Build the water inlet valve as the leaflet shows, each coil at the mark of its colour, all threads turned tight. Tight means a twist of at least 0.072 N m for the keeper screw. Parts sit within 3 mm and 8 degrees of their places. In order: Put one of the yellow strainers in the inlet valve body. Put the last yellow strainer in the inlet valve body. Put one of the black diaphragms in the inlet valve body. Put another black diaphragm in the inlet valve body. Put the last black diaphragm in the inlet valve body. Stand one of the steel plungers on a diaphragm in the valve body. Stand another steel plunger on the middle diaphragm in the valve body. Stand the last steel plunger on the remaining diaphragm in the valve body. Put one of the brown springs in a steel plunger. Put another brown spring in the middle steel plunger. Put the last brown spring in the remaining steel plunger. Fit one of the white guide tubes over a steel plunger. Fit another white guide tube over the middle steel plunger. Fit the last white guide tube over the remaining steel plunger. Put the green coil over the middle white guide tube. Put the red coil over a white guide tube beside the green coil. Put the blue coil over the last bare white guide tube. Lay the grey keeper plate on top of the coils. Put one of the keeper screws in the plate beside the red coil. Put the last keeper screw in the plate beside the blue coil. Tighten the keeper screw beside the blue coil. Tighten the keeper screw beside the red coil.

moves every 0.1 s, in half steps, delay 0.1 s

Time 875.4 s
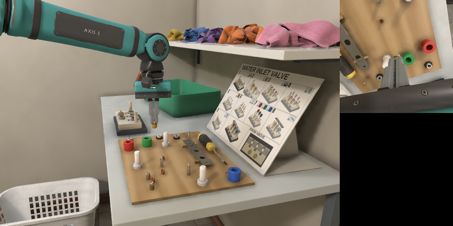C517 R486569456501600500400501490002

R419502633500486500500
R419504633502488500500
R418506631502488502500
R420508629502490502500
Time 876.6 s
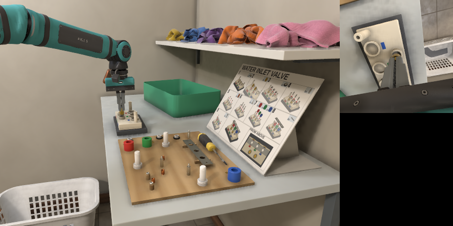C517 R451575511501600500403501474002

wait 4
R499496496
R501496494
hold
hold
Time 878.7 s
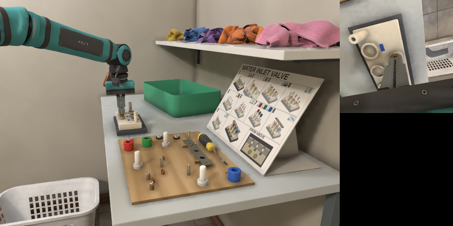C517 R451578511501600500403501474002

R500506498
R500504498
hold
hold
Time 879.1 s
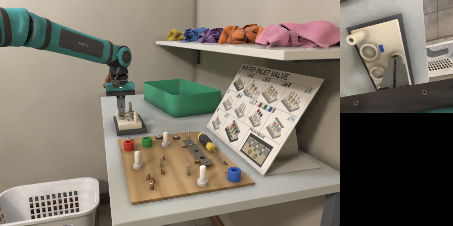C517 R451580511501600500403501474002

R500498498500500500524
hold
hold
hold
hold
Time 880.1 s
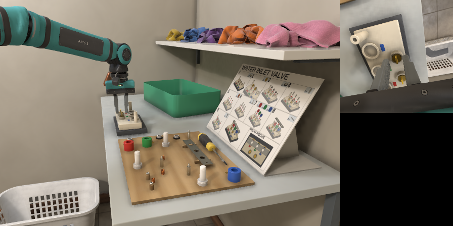C517 R451577510500600500403500476026

R542474385500562500500
R550506363500572500500
R548530365500574500500
R539554391500562500500
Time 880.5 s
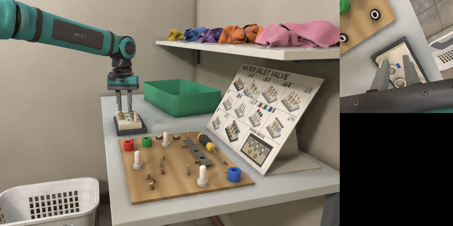C517 R458571493500600500400500510026

R528568422500548500500
R516568456500528498500
R506554479
R501530492
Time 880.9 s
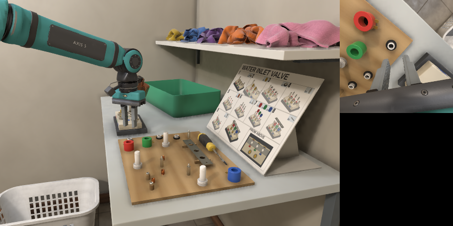C517 R464582477500600500409500541026

hold
hold
hold
R497498486500518500500
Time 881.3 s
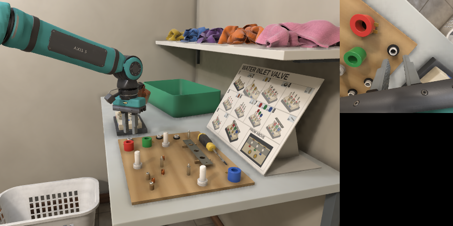C517 R465586476500600500409500542026

R495498472500536500500
R495496472500534500500
hold
hold
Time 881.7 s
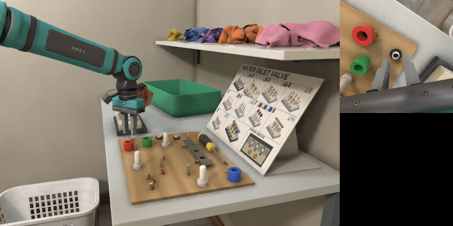C517 R464586473500600500417500556026

hold
hold
hold
R498510498
R498520498
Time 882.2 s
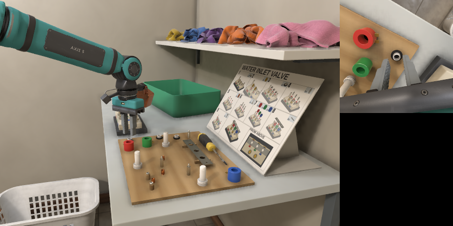C517 R464586473500600500418501557026

R500526500
R500520500
R500512498
hold
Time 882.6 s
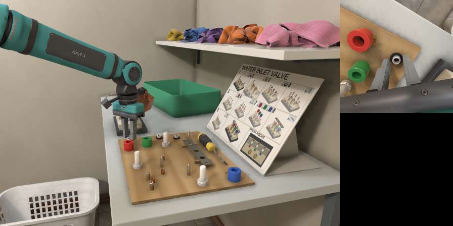C517 R464591473500600500418501557026

hold
hold
R500498498500500500474
hold
hold
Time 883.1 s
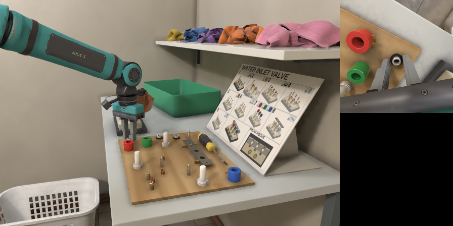C517 R464591473500600500418501557020

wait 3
R498492498
R498482500
R499450504502498500500
R498418513502496500500
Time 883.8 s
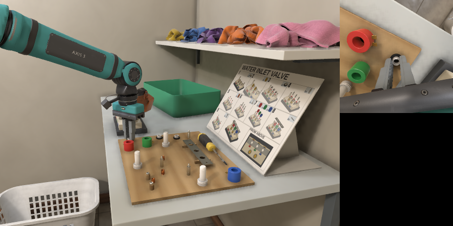C517 R464590473500600499418501557015

R495388538500494500500
R492384567500492500500
R489406606500490500500
R488438632500488502500
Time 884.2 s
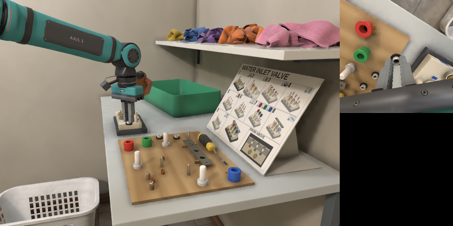C517 R463574479501600500416501554015

R487474651500488502500
R486500655500488502500
R486518655500488500500
R485528649502490500500
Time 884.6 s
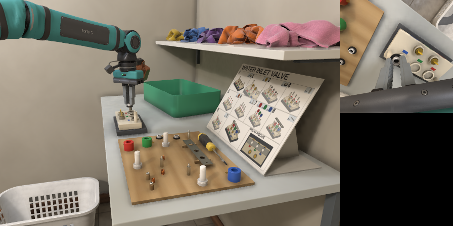C517 R461566504500600500412500548015

R487536630502492500500
R489542604502494500500
R494544566
R496540533
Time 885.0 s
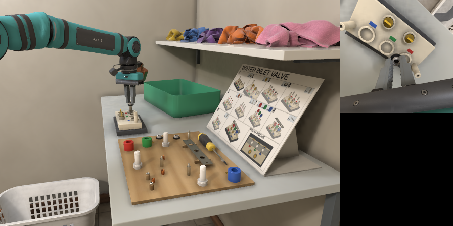C517 R458572528500600499410500543015

R498526511
hold
hold
hold
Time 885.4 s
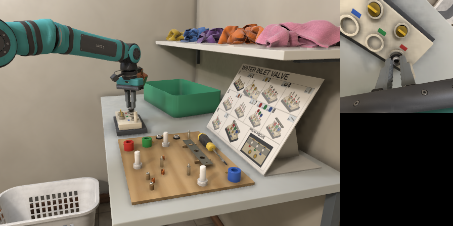C517 R458578533500600500410500543015

hold
R500502498
R500506498
R500506498
R500502498
R500500498
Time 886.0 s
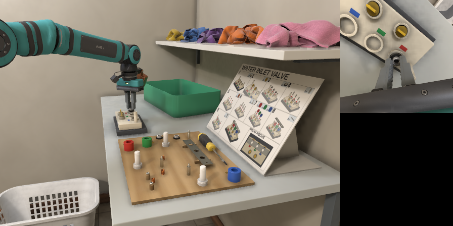C517 R458580533500600500410500543015

R500500498
R500504498
R500506498
R500506498
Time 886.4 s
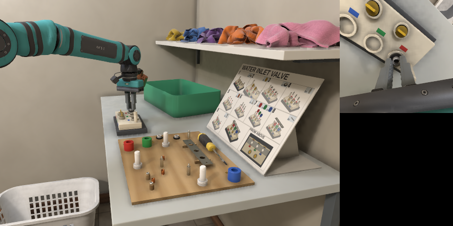C517 R458580533500600500410500543015

R500506498
hold
hold
R500496498
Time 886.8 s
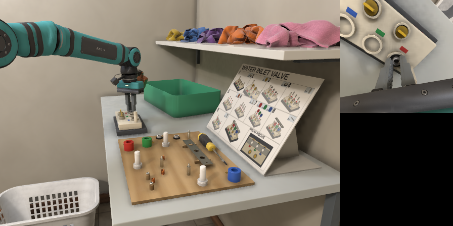C517 R458582533500600500410500543015

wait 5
R498496498500500500511
hold
hold
R499498496
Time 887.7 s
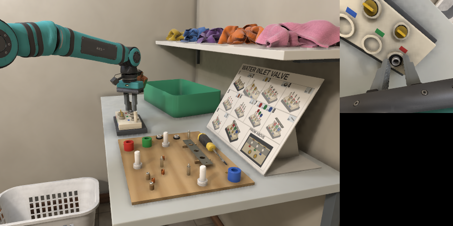C517 R457582533500600500410500543026

R499496496
R499492496
R503484493
R512474477500506500500
R526468454500516500500
R544472421500532500500
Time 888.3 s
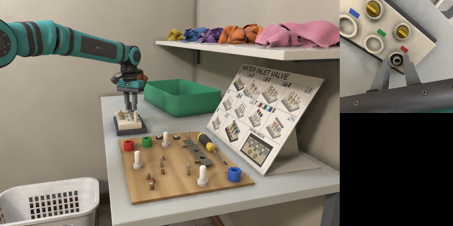C517 R458580532500600500410500543026

R560480395500544500500
R570490381500556500500
R571496377500562500500
R571502377500566500500
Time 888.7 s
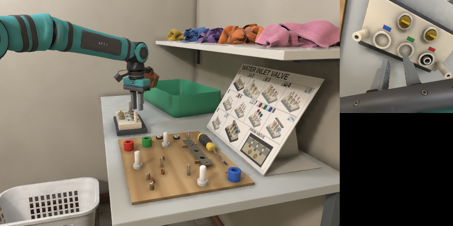C517 R468576516500600500423500564026

R571506377500566498500
R569512379500562498500
R564518386500552498500
R556528404500540500500
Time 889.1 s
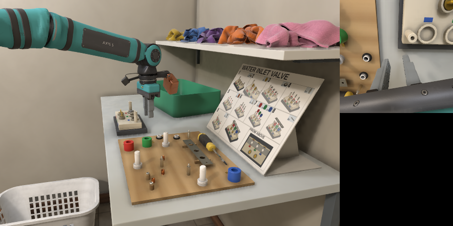C517 R481578495500600500455500589026

R542534427500526500500
R524536455
R510530478498504498500
R502518491
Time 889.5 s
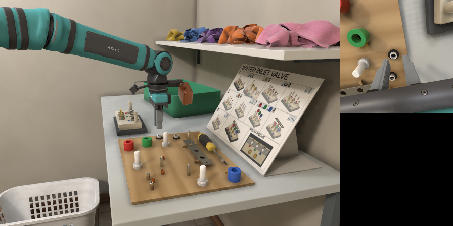C517 R490584481500600501473499596026

hold
hold
hold
R500510500
R500520498
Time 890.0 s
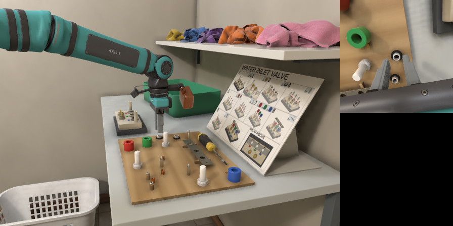C517 R490586480500600500474500597026

R500526498
R500520498
R500512498
hold
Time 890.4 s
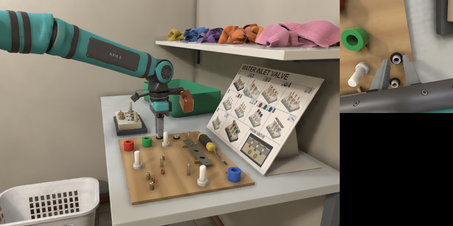C517 R491590480500600499474501596026

hold
hold
R498498498502500500474
hold
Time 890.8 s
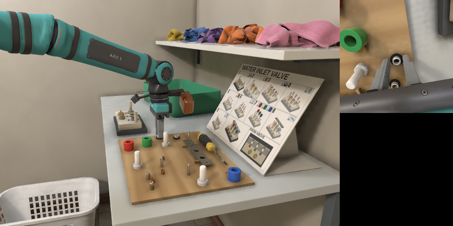C517 R491591480500600500474500596026

hold
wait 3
R500492498
R500482500
R496456503
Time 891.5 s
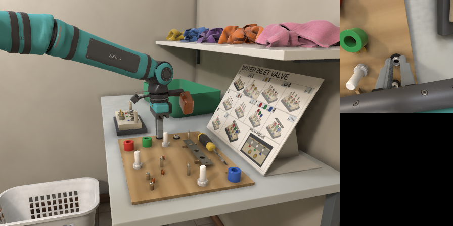C517 R490591480500600500474500596015

R490428510
R475406531
R461398554
R443414580
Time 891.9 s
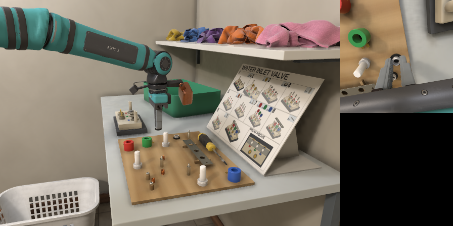C517 R489581482500600500474500597015

R430436596
R422460608
R419478611
R420496608
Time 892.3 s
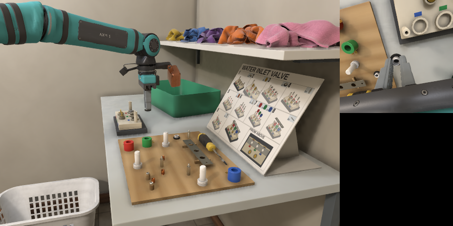C517 R477568498501600500474500596015

R425514601
R440536580
R458550557
R479550528
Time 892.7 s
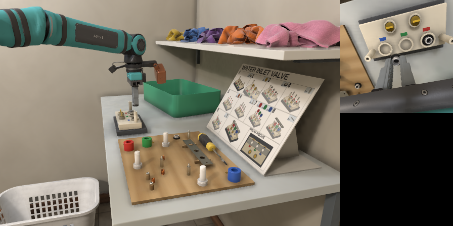C517 R464570517501600500474500596015

R490540512
R498522500
hold
hold
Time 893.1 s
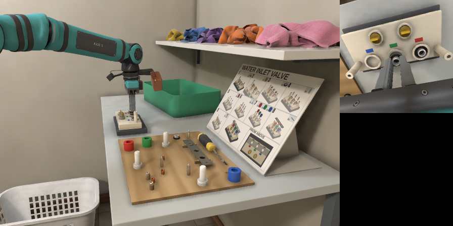C517 R461578521500600500474500596015

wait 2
R500502498
R500506498
R499506496
R499504496
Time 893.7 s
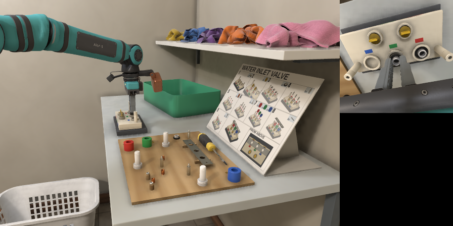C517 R461579521500600500474500596015

hold
R500500498
R500502498
R500506498
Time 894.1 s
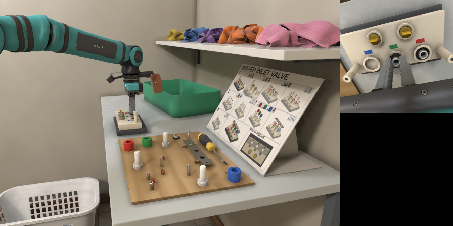C517 R461580521500600500474500596015

R500508498
R500506498
R500502498
hold
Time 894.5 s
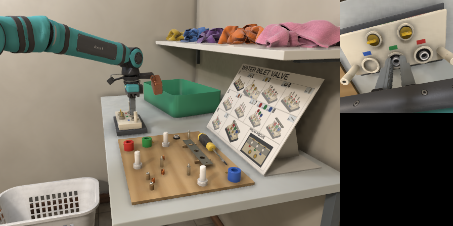C517 R461582521500600500474500596015

hold
R500498498500500500511
hold
hold
hold
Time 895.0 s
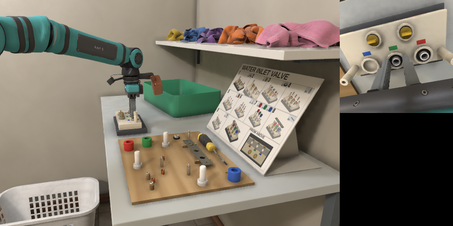C517 R461582521500600500474500596026

R499494496
R499488496
R506480489500496500500
R520472476500490500500
R544470453500480500500
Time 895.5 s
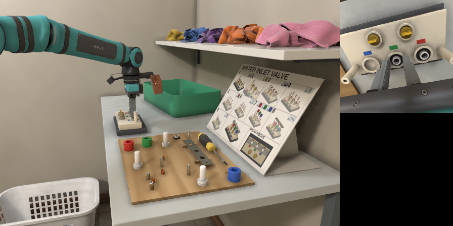C517 R461581520500600500473500596026

R568474428500466500500
R585484409500452500500
R595492399500442500500
R599500396500436500500
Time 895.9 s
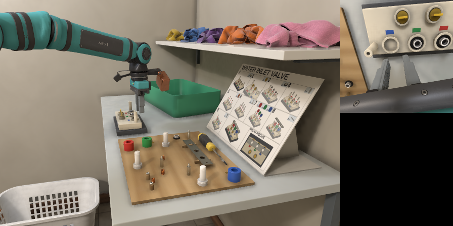C517 R472577510500600500455500590026

R599502396500434500500
R597508397500436500500
R593512399500440498500
R585522409500450498500
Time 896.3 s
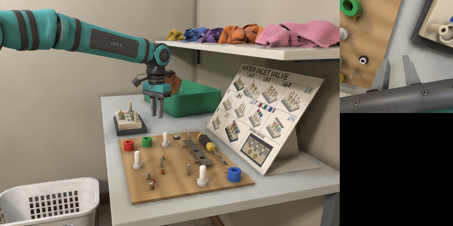C517 R490577492500600500424499565026

R570530426500464498500
R549536448500478500500
R527536469
R510526486
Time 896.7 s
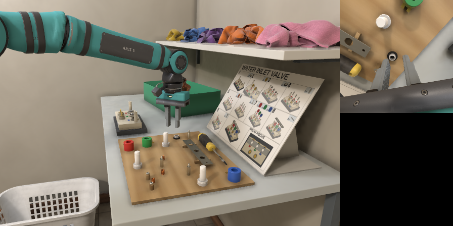C517 R504583478500600501410500543026

R503512495
R500502498
hold
hold
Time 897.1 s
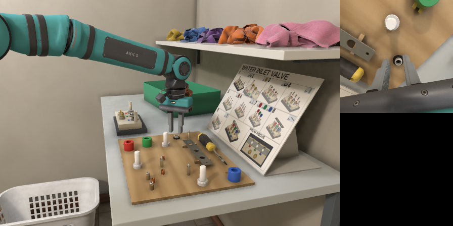C517 R506587476500600500409500542026

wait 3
R498498500
hold
hold
R498496498
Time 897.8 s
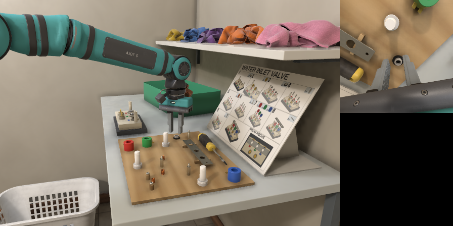C517 R505587477500600500409500542026

hold
hold
R502498512
R506498521
R506498521
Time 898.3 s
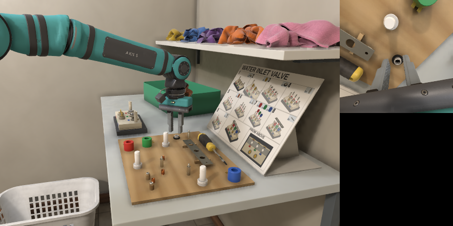C517 R506586478500600500409500542026

hold
hold
hold
R500510498
R500520498
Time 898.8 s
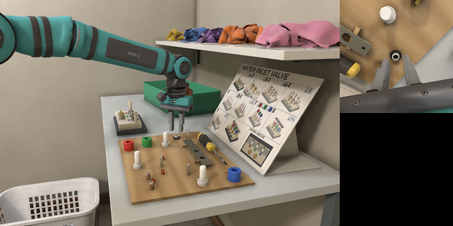C517 R506586480500600500409500542026

R500526498
R500520500
R500512500
hold
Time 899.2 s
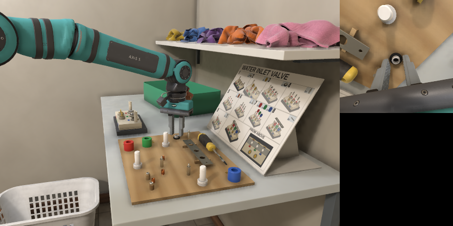C517 R506591480500600500409500542026

hold
hold
R498496498500500500474
hold
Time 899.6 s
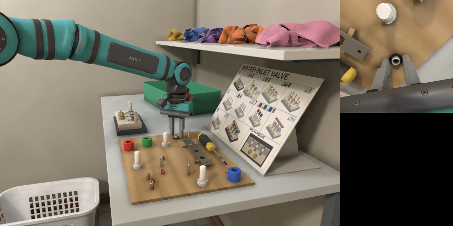C517 R506591480500600500409500542026

hold
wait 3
R500492498
R498484498
R491456504
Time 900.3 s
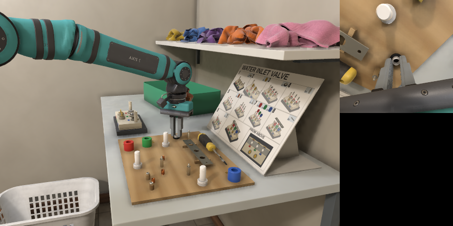C517 R506591480500600500409500542015

R478428514
R453406531
R427404548
R406414564
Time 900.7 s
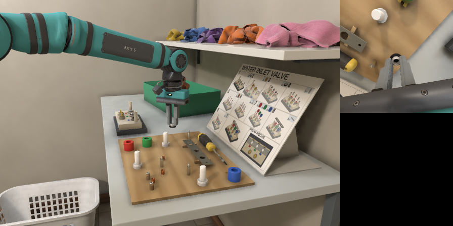C517 R501579483500600500409500542015

R393428573
R388446578
R386458578
R391484573
